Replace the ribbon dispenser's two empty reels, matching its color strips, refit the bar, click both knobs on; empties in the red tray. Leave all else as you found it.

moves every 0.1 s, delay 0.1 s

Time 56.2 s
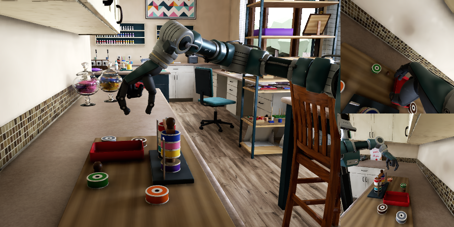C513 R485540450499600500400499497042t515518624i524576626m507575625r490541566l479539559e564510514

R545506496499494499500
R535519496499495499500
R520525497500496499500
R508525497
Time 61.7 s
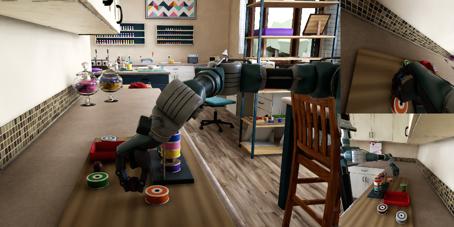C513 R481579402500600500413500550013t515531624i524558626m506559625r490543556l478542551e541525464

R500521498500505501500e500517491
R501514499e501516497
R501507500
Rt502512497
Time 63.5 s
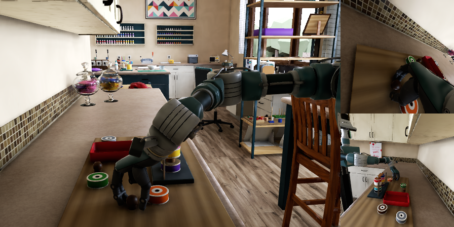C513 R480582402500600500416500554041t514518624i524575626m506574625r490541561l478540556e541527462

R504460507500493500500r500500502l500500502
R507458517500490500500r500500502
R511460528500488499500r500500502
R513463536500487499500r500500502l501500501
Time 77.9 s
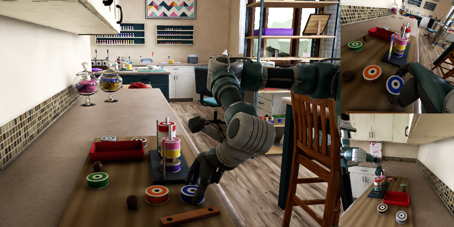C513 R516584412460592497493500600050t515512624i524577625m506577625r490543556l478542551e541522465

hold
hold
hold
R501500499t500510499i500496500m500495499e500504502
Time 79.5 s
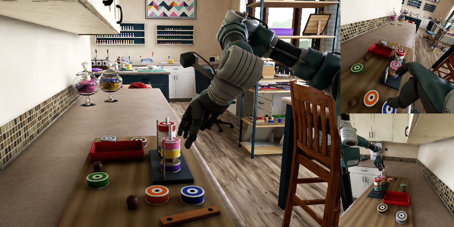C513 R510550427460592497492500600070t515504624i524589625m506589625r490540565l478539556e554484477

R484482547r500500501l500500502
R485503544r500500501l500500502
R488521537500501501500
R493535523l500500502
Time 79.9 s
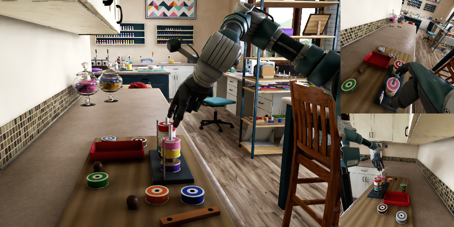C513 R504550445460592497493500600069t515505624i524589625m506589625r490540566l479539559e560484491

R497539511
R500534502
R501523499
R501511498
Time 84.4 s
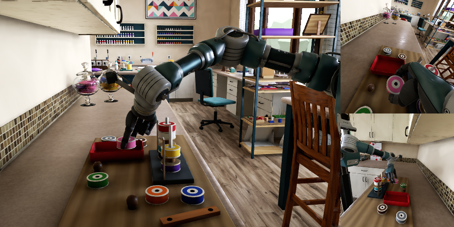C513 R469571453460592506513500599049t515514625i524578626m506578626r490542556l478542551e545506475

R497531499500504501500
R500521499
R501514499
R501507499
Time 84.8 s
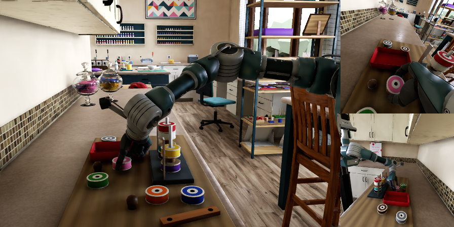C513 R467583453460591507518500598049t515514625i524578626m506578626r490542556l478542551e543513472

hold
hold
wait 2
R501500500
R501503500
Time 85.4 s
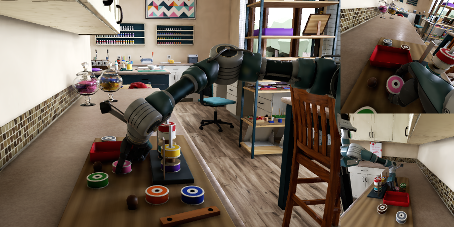C513 R467585453460591507518500598049t515514625i524578626m506578626r490542556l478542551e543513472

R501505499
R501499499
hold
hold
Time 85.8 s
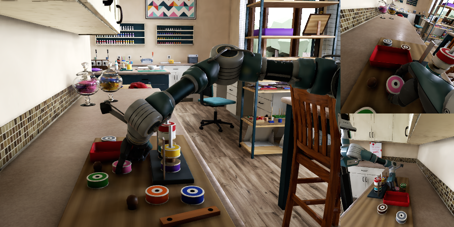C513 R467585453460591507518500598049t516514625i524578626m506578625r490542556l478542551e543513472

Rt499512498i500494499r500501499
hold
hold
R501499498t500508499i500497499m500496499
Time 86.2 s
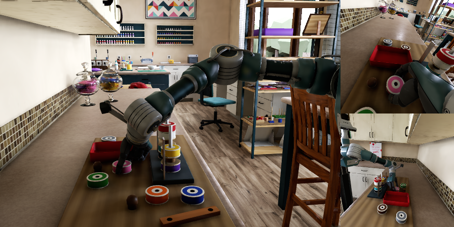C513 R467585453460591507518500598049t514514624i524578625m506578625r490543556l478542551e543513472

R501498498t501502500i500499500m500499500
Rt501499500i500501500m500501500
R501496499t501499500i500502500m500501500
R501487499t500498500i500502500m500502500
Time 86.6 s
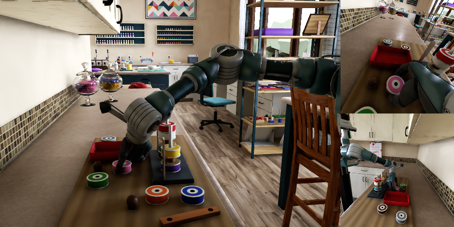C513 R467584453460591507518500598052t515512624i524579625m506579626r490543556l478542551e543513472

R502475499500498500500t500498500i500503500m500503500
R507462499500496500500t500494500i499507500m500507500r500498502l500499501
R512453498500495500500t500494500i499508500m500508500r500497504l501497503
R520451497500494500500r500499505l501498505
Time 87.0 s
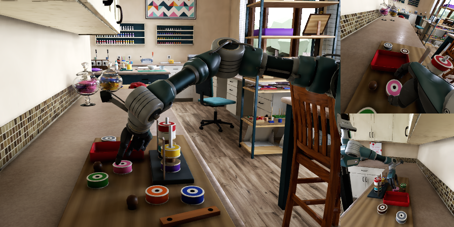C513 R469572453460591506514500599062t515508624i524585625m507585626r490542557l478541551e546503476

R528454495500494500500r500499504
R536460494500494499500r500501505l500500502
R542467493500494499500l500500502
R548479492500494499500r500500503
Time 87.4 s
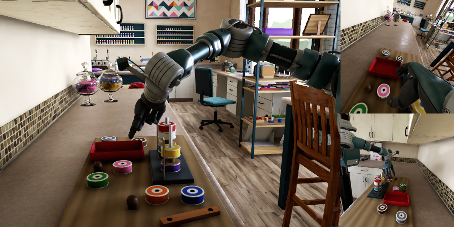C513 R481554451459591502505500600069t515505624i523588625m507589626r490541563l479539556e554490486

R550492491500494499500l500500502
R543511492500494499500r500499501l500500502
R532527494500494499500r500500501
R517539497500496499500
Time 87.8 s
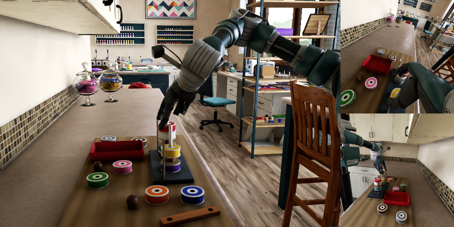C513 R500553449459591498496500600069t515505624i523588625m507589626r490540565l478539558e558487493

R506541498l501500501
R502534498
R502523498e494510497
R502511499
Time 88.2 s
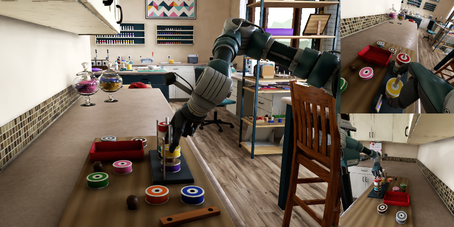C513 R503568448460591497493500600069t515505624i523588625m507589626r490541566l479539559e554494492

hold
hold
hold
hold
hold
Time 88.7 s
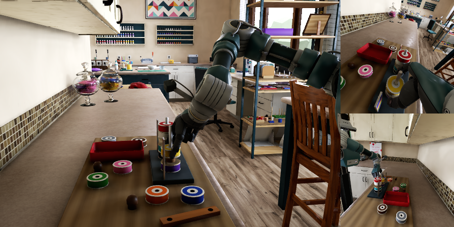C513 R503570448460591497493500600069t515505624i523588625m507589626r490541566l479539559e554494492

Rt500504500i500497500m500497500
Rt500506500i500495500m500495500
Rt500506500i500495500m500495500
Rt500505500i500495500m500495500
Rt500504500i500495500m500495500
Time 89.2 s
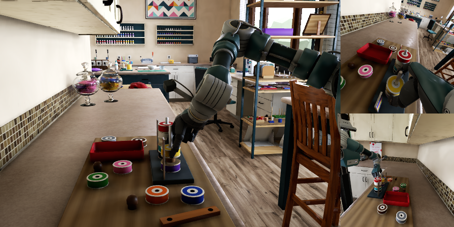C513 R503570448460591497493500600057t515511624i523583625m506583626r490541566l479539559e554494492

Rt500504500i500495500m500495500
Rt500504500i500495500m500495500
Rt500499500i501500500m500499500
Rt500505500i500499500m500498499
Rt501510500i500497500m500497499r500500497l500500498
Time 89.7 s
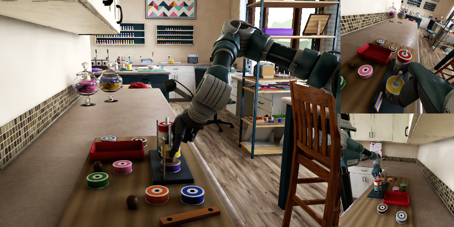C513 R503570448460591497493500600052t515512624i524580625m506579626r490541566l479539559e554494492

R501498499t501513499i499495500m500495499
R501490499l501500497
R501479499t500512498i499493499m500492498r500500497
R501470499l501500498
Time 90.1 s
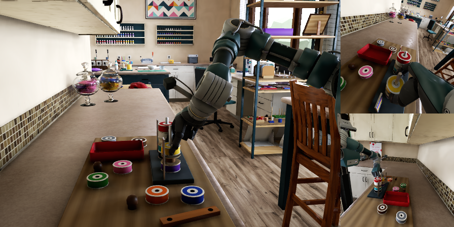C513 R503566448460591497493500600050t515515624i524579626m506579625r491541562l479539556e555492492

R500464499r499500497l500500498
R500463498m500493499r499500497l500500498
R500465498
R500472498m500494499r500501497l500501498
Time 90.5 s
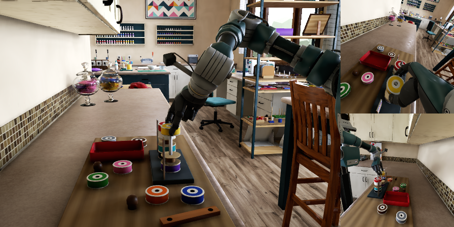C513 R503551448460592497493500600050t515514624i524578625m507579625r490540559l479539554e560485493

R500480499
R501489499
Rr500501499l500501498
hold
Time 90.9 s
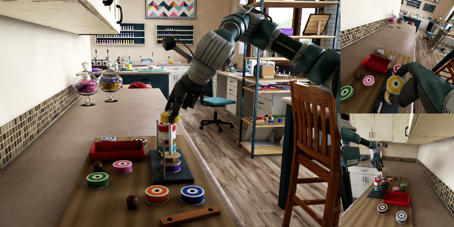C513 R503545448460592497493500600050t515514624i524578625m507579625r490542557l478541552e561483494

hold
Rr500501499
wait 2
R492499491
R482499483
R472501474500499501500
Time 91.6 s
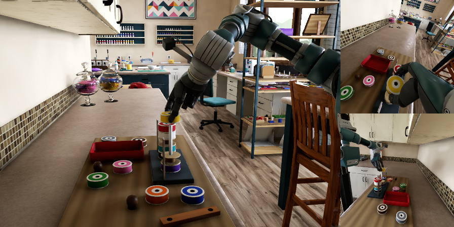C513 R500545446460592497493500600050t515514624i524578625m507579625r490543556l478541551e559483490

R466504469
R464510467
R465516468
R468524471
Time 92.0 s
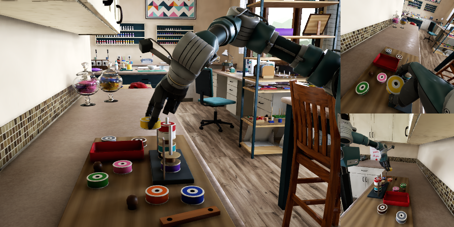C513 R486549434460592497493500600050t515514624i524578625m507579625r490543556l478541551e550489474

R472531474e481536469
R477539478501499501500e481550478
R482544483e484557485
R489546489e489558492
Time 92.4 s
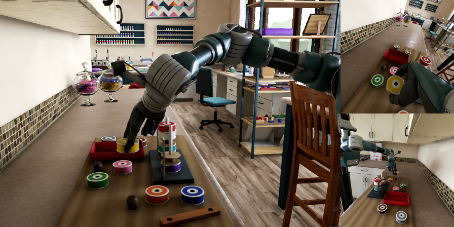C513 R474563423460592497492500600050t515514624i524578625m507579625r490543556l478541551e543508464

R494544493e494552495
R498536496e497542498
R500527498
R501519500e501524501
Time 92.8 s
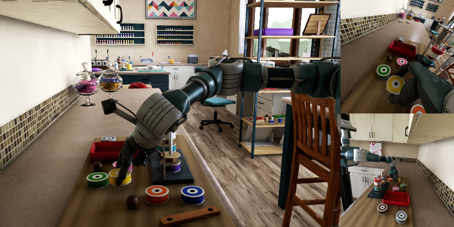C513 R471580421460592497492500600050t515514624i524578625m507579625r490543556l478541551e541525462

R501513500e501520500
R501507500
hold
hold
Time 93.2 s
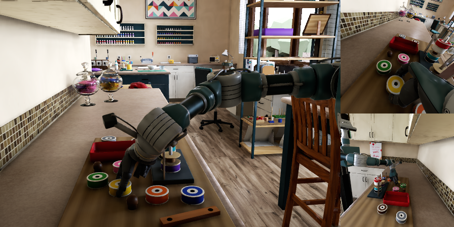C513 R471584421459591497493500600049t515514624i524578625m507579625r490543556l478541551e541530462

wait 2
R501499499t501506500i500497500m500497500
R501498499t500501500i500500501m500499500
Rt500499500i500501500m500501500
R501496500t500499500i500502500m500502500
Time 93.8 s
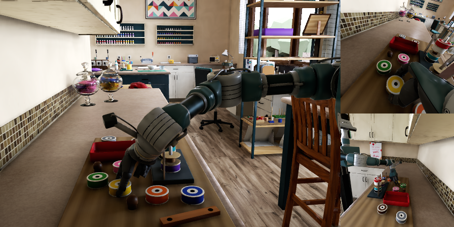C513 R471584421460591497492500600052t515513624i524579626m507580626r490543556l478541551e541530462

R501486500t500498500m500502500
R502474500t500497500i500503500m500503500
R503461501t500492500i500508500m500508500r500500503l500500502
R505452503r500499504l500499503
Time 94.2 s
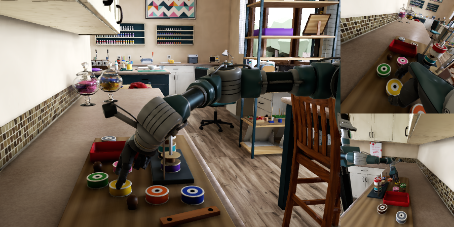C513 R472574421460591497492500600060t515509624i524584626m507584626r490543557l478541551e541524464

R511449508t500496500r500498507l501498506
R518452515l500499504e506464522
R526458522500500499500r500500503e511455529
R532465527r500500502l500500502e516451532
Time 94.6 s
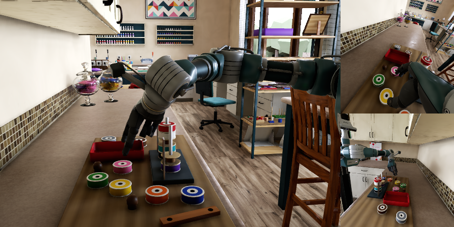C513 R478554427459591497492500600069t515505624i524588626m507589626r490541563l478540556e544509473

R538476531500501499500r500500502e522452536
R541487534e525458536
R541502534r500500502l501500501e525469535
R538516531499501498500e521482531
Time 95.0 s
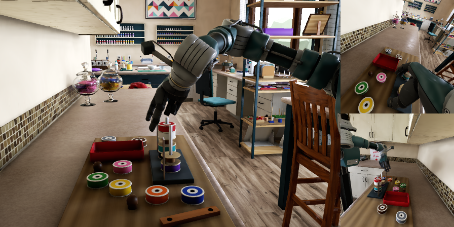C513 R495548441459591497492500600069t515505624i524588626m507589626r490541565l478539558e554491488

R527533523l500500501e510501522
R516544513
R507548504501500499500
R503543500
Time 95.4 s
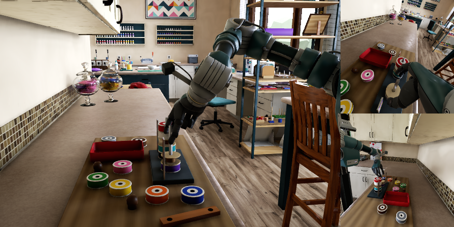C513 R502565449461592497493500600069t515505624i524588626m507589626r490541566l478539559e555495494

R502533498
R502522498
R501511499
hold
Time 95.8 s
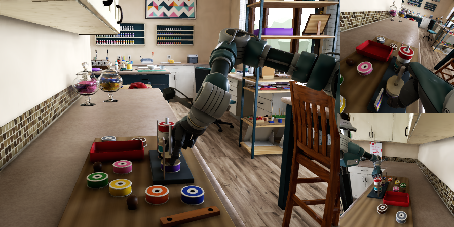C513 R503575448461592497493500600069t515505624i524588626m507589626r490541566l478539559e552501493

hold
R501499499
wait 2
Rt500505500i500496500m500495500
hold
Rt500505500i500496500m500495500
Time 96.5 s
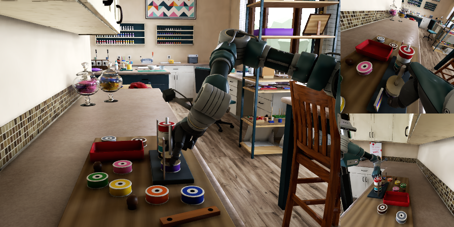C513 R503575448461592497493500600062t515508624i524586626m507585626r490541566l478539559e552501493

Rt500505500i500496500m500495500
Ri500496500m500495500
Rt500504500i500495500m500495500
Rt500504500i500495500m500494500
